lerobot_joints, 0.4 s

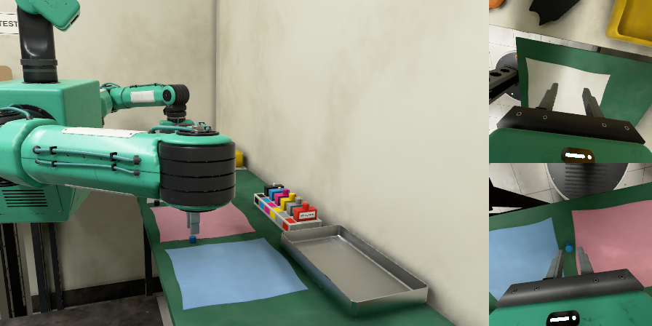R joints 93 35 -96 130 90 -85 82, 398 -96 41, 0 0 -100, -22 98 0, 28. L joints 98 95 -89 138 96 -96 -33, 339 409 95, 0 0 -100, 97 22 0, 50. Torso joints 504. Base. Camera 409 -997 428, 12 96 -25, 99 -11 2
{"right_j1.pos": 93.4, "right_j2.pos": 35.5, "right_j3.pos": -95.9, "right_j4.pos": 130.4, "right_j5.pos": 89.5, "right_j6.pos": -85.1, "right_j7.pos": 82.2, "right_grip.pos": 26, "left_j1.pos": 97.7, "left_j2.pos": 94.6, "left_j3.pos": -89.0, "left_j4.pos": 138.4, "left_j5.pos": 96.1, "left_j6.pos": -96.0, "left_j7.pos": -33.0, "left_grip.pos": 45, "t1.pos": 504.0, "forward.pos": 0.0, "left.pos": 0.0, "turn_left.pos": 0.0}

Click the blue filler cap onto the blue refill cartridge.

{"right_j1.pos": 91.9, "right_j2.pos": 35.7, "right_j3.pos": -97.2, "right_j4.pos": 130.9, "right_j5.pos": 86.8, "right_j6.pos": -84.4, "right_j7.pos": 82.1, "right_grip.pos": 23, "left_j1.pos": 97.7, "left_j2.pos": 94.6, "left_j3.pos": -89.0, "left_j4.pos": 138.4, "left_j5.pos": 96.1, "left_j6.pos": -96.0, "left_j7.pos": -33.0, "left_grip.pos": 45, "t1.pos": 504.1, "forward.pos": 0.1, "left.pos": 0.0, "turn_left.pos": 0.0}
